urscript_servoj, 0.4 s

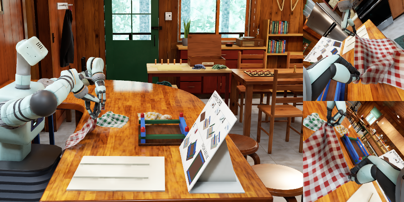R joints 103 72 -60 137 113 -90 91, 396 -96 1152, 0 0 -100, 88 48 0, 0, tips 12 39 103, 19 42 106, 3 39 106. L joints 78 71 -35 130 126 -90 45, 395 119 1152, 0 0 -100, -49 87 1, 0, tips 11 -34 105, 18 -41 105, 4 -42 107. Torso joints 263. Base. Camera 695 -1695 1626, -3 97 -24, 100 3 0
servoj([1.7915, 1.2620, -1.0488, 2.3887, 1.9682, -1.5780, 1.5906]) # right
rq_move(255) # right
set_thumb([0.012, 0.039, 0.103]) # right
set_index([0.019, 0.042, 0.106]) # right
set_middle([0.003, 0.039, 0.106]) # right
servoj([1.3529, 1.2428, -0.6060, 2.2681, 2.2053, -1.5693, 0.7941]) # left
rq_move(255) # left
set_thumb([0.011, -0.034, 0.105]) # left
set_index([0.018, -0.041, 0.105]) # left
set_middle([0.004, -0.042, 0.107]) # left
set_torso([0.263])
set_base([0.000, 0.000, 0.0000])

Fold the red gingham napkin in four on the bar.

servoj([1.7068, 1.1913, -1.1275, 2.3146, 1.7909, -1.5821, 1.6457]) # right
set_thumb([0.016, 0.061, 0.091]) # right
set_index([0.015, 0.021, 0.094]) # right
set_middle([0.005, 0.030, 0.100]) # right
servoj([1.2411, 1.1485, -0.6185, 2.1661, 2.0778, -1.5647, 0.6701]) # left
set_thumb([0.017, -0.062, 0.090]) # left
set_index([0.015, -0.021, 0.094]) # left
set_middle([0.004, -0.029, 0.099]) # left
set_base([0.000, 0.000, -0.0001])
